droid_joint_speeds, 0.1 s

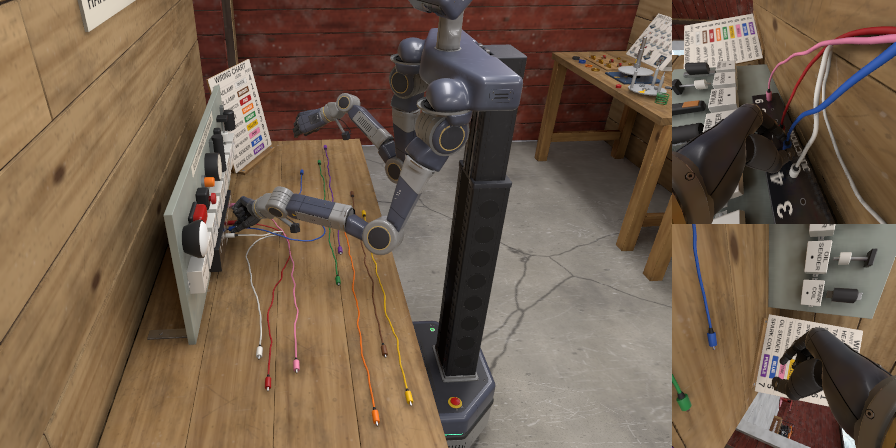R joints 47 5 1 114 27 -65 -91, 421 -489 972, 33 -69 -64, 90 43 0, 12, tips 15 28 125, 16 66 126, 6 44 74, -10 40 66, -21 39 59. L joints 13 31 -43 68 47 -37 -94, 629 4 874, 76 0 -65, -1 100 0, 0, tips 16 -36 124, 16 -57 125, 7 -44 68, -9 -40 60, -21 -39 54. Torso joints 636. Base. Camera 408 1407 1733, -5 -85 -52, -100 6 0

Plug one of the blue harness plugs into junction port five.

[-0.01, 0.01, -0.01, -0.01, -0.01, 0.01, 0.01, 0.87, 0.000, 0.000, 0.000, 0.000, 0.000, 0.000, 0.000, 0.000, 0.000, 0.000, 0.000, 0.000, 0.000, 0.000, 0.000, -0.03, 0.10, 0.01, -0.14, 0.13, 0.02, -0.08, 1.00, 0.000, 0.000, 0.000, 0.000, 0.000, 0.000, 0.000, 0.000, -0.009, 0.000, 0.000, 0.000, 0.000, 0.000, 0.000, 0.000, 0.000, 0.000, 0.00]
